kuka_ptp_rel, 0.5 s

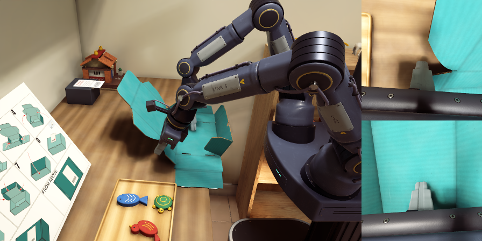R joints -38 47 -52 99 36 61 -111, 452 -137 847, -13 28 -95, 99 -5 -15, 0. L joints -1 41 20 93 -50 36 42, 578 68 883, 39 -18 -90, -15 -98 13, 0. Torso joints 449. Base. Camera 567 791 1393, -6 -87 -49, -100 4 5

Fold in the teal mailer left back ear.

R: PTP_REL {A1 0.12, A2 0.11, A3 0.04, A4 -0.20, A5 0.01, A6 0.13, A7 0.02}
L: PTP_REL {A1 -0.85, A2 -0.05, A3 6.97, A4 2.42, A5 2.36, A6 9.56, A7 -18.40}
